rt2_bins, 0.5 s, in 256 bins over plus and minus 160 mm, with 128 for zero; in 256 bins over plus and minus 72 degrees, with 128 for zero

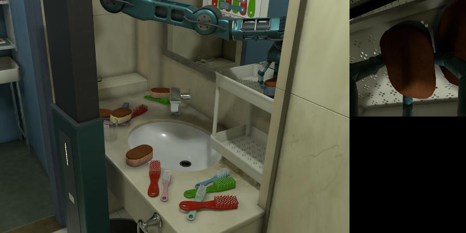R 476 -445 379, 8 8 -99, -78 -62 -11, 80, tips 0 -44 153, 44 25 153, -44 25 153. Base. Camera -634 -1218 855, 57 70 -43, 78 -62 3

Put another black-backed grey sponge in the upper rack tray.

0 129 130 123 128 128 128 142 128 128 128 128 128 128 128 128 128 128 128 128
